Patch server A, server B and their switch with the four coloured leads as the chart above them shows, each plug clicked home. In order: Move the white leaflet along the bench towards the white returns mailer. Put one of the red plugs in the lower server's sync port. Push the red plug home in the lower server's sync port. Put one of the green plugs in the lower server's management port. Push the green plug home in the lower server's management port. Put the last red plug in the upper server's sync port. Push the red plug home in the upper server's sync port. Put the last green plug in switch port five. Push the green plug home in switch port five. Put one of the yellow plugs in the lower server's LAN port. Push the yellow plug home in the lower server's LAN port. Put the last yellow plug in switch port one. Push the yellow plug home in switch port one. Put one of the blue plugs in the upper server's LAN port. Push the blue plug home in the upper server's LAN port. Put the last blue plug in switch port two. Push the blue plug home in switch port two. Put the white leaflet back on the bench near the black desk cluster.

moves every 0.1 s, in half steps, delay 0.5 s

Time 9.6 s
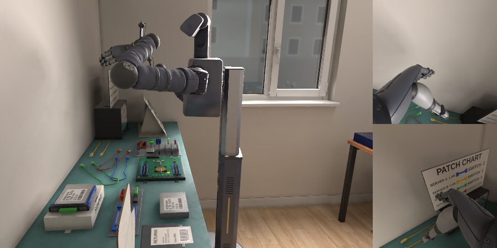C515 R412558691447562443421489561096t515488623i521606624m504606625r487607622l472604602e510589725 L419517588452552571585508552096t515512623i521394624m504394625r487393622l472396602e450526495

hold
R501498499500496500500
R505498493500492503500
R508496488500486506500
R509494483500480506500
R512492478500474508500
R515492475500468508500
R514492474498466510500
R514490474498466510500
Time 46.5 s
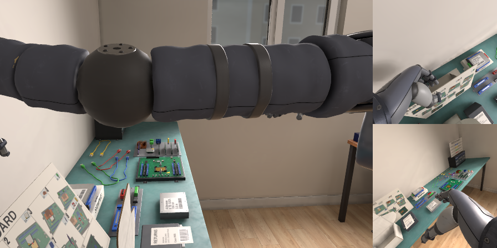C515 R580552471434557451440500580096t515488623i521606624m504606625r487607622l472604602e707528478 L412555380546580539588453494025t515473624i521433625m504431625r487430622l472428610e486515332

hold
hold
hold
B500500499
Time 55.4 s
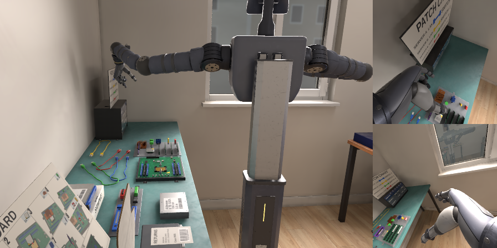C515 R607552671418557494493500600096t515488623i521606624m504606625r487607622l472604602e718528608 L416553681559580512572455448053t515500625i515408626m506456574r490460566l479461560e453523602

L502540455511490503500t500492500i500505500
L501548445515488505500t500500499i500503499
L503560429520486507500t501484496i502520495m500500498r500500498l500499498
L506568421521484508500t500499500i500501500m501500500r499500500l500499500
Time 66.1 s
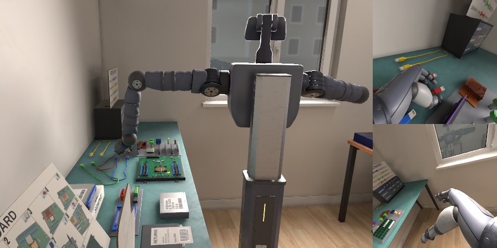C515 R607580671418557494493500600096t515488623i521606624m504606625r487607622l472604602e717555608 L419643636523567571595500470016t515475624i515431625m506457574r490460566l478461560e448539574

L500508500
L500506500
L500506500
L501506499
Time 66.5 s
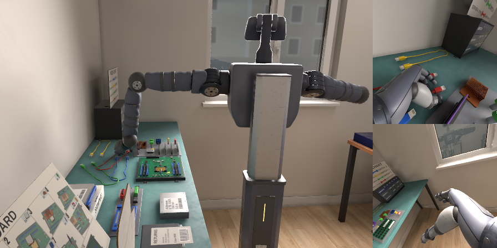C515 R607580671418557494493500600096t515488623i521606624m504606625r487607622l472604602e717555608 L419644636522567571596500471016t515475624i515431625m506457574r490460566l478461560e448540575

L501506499
L500508500
L500512500t498501500
L500500500
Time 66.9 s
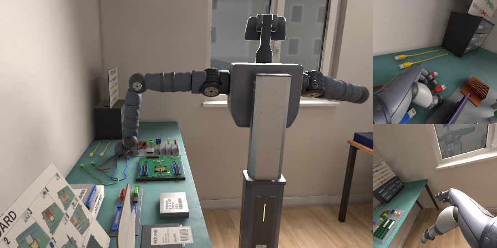C515 R607580671418557494493500600096t515488623i521606624m504606625r487607622l472604602e717555608 L419646637522567571596500471016t515475624i515431625m506457574r490460566l478461560e448542577

hold
hold
hold
hold
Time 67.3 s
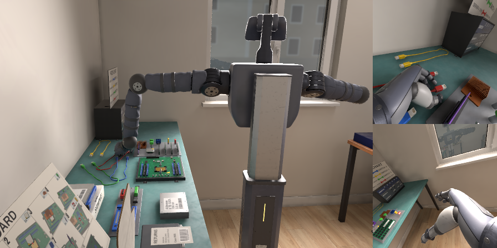C515 R607580670418557494493500600096t515488623i521606624m504606625r487607622l472604602e717555608 L418646636521566572596501471016t517475624i515431625m506457574r490460566l479461560e448543577

Lt498500500
hold
L500498503
hold
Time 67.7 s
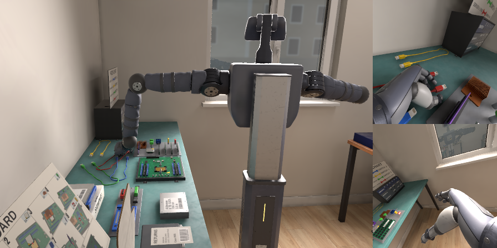C515 R607580670418557494493500600096t515488623i521606624m504606625r487607622l472604602e717555608 L418646636522567571596500471017t516476624i515431625m506457574r490460566l478461560e448542577

L500498503
L500500503497502500500
L500502503
L499504501500500500500
hold
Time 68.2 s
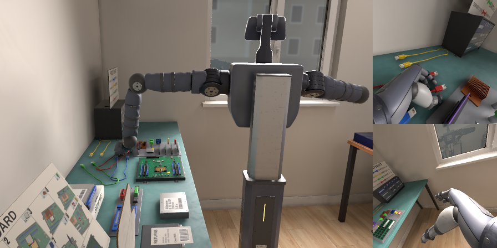C515 R607580670418557494493500600096t515488623i521606624m504606625r487607622l472604602e717555608 L419646637522567571596500471017t514476624i515431625m506457574r490460566l478461560e448542577

Lt500499500
hold
L501502501
Lt499495500i500504500
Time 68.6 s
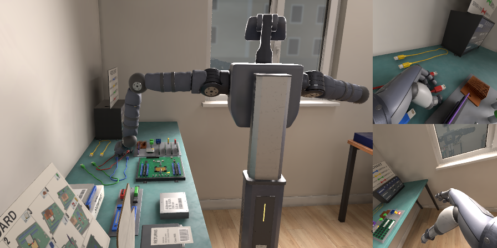C515 R607580670418557494493500600096t515488623i521606624m504606625r487607622l472604602e717555608 L419646637522567570595500470017t514476624i515431625m506457574r490460566l478461560e448542577

hold
Li500504500
Lt499495500i500504500
Lt499495500i500504500
Lt499495499i500504500
Lt499494499i500504500
Lt499494499i501504500
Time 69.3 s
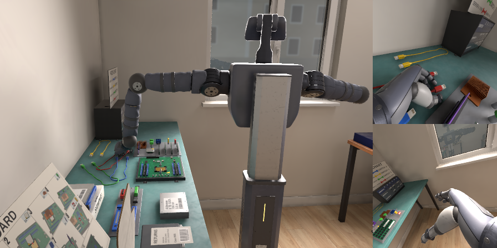C515 R607580670418557494493500600096t515488623i521606624m504606625r487607622l472604602e717555608 L419646637522567571595500470013t516473625i515434625m506457574r490460566l478461560e448542577

Lt499496500i500505500
Lt499501500i500503500
Lt500490497i502511496m500500499r500500499l501500499
Lt502478491i504522490m500500497r500500497l501500497
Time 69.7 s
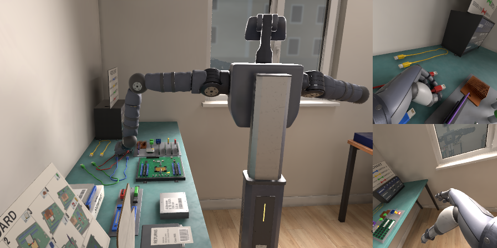C515 R607580670418557494493500600096t515488623i521606624m504606625r487607622l472604602e717555608 L419646637522567571595500470008t516470625i515438625m506457574r490460566l478461560e448542577

Lt502474489i504524488
Lt502474489i504523489m500500497r500500497
Lt501481493i503517493m500500497r500500497l501500498
Lt501487495i499512495m500500497l501500498
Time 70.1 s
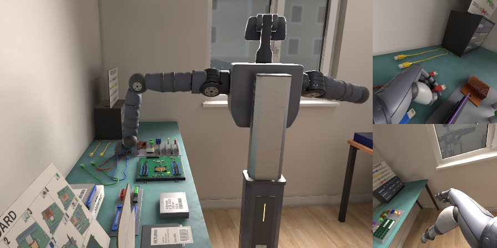C515 R607580670418557494493500600096t515488623i521606624m504606625r487607622l472604602e717555608 L419646637522567571595500470003t516467625i515440626m506457574r490460566l478461560e448542577

Lt501487496m500500497r500500497l500500498
Lm500500497r500500497l500500498
hold
Lm500500497r500499497l500499498
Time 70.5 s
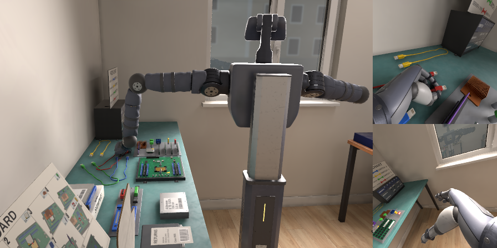C515 R607580671418557494493500600096t515488623i521606624m504606625r487607622l472604602e717555608 L419646637522567571595500470001t516465624i519442625m506457571r490460563l479461557e448542577

hold
hold
Lm500499498r499499499l500499499
hold
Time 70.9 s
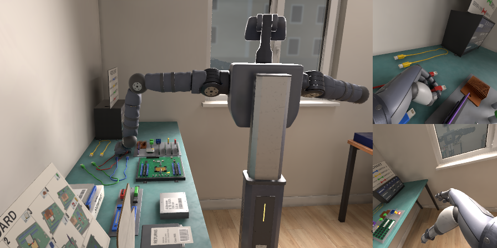C515 R607580671418557494493500600096t515488623i521606624m504606625r487607622l472604602e717555608 L419646637522567571595500470001t516465624i516442625m506456567r490460559l479461554e448542577

hold
Lr500498499l500499499
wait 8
L500502500e500502506
Le500502506
Le500502503
Le500502500
Lt502483494i503516494e500502500
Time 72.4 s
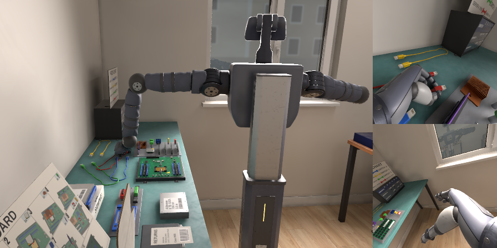C515 R607580671418557494493500600096t515488623i521606624m504606625r487607622l472604602e717555608 L419646637522567571595500470002t516465624i516442625m506455563r490457556l478458551e448542577

Re499500501 Lt502480492i504519492e499498514
Lt502477490i504522490
Lt502484494i502516494m500499499
Lt502488496i499514495
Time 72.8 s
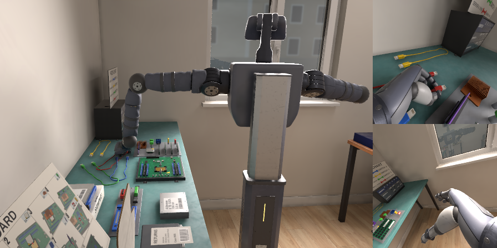C515 R607580671418557494493500600096t515488623i521606624m504606625r487607622l472604602e717555608 L419646637522567571595500470002t516465624i516442625m506455563r490457556l478458551e448542577

Lm500500499
Re500502500 L501500501e501500510
Le501500510
Lt502486495i502515494
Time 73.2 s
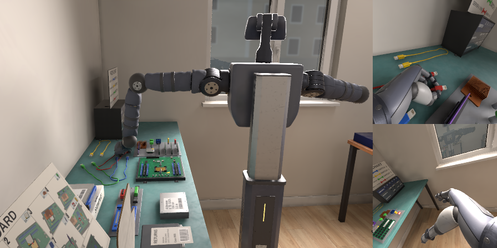C515 R607580671418557494493500600096t515488623i521606624m504606625r487607622l472604602e717555608 L418646637522567571595500470001t516464623i519441625m506455563r490457556l478458551e448542579

Lt502482493i503519492
Re500498500 L500498500t503479492i504522491m500500501e501498510
L500486500t502482493i503519492
L497474503t502488496i502513495
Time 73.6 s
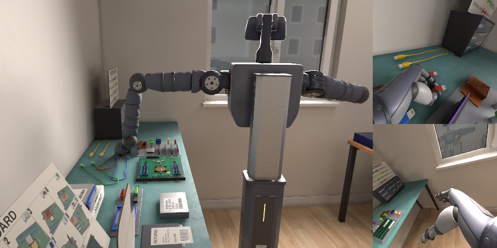C515 R607580670418557494493500600096t515488623i521606624m504606625r487607622l472604602e717555608 L419646637522567571595500470002t516465624i516441625m506455562r490457556l478458551e448542580

L489460521
L481454536500504500500
L472452553500506500500
L465452562499508501500
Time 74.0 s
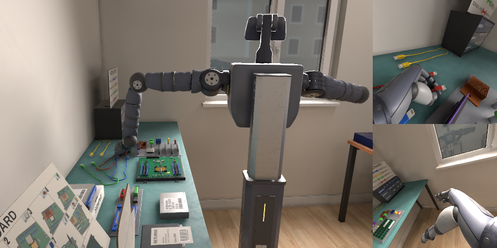C515 R607580670418557494493500600096t515488623i521606624m504606625r487607622l472604602e718555608 L419645637522567570595500470001t516465624i516441625m507455563r490457556l478458551e448540582

L463454566499508501500
L465456568500508500500
L467460571500508500500e501500507
L474464575499506501500
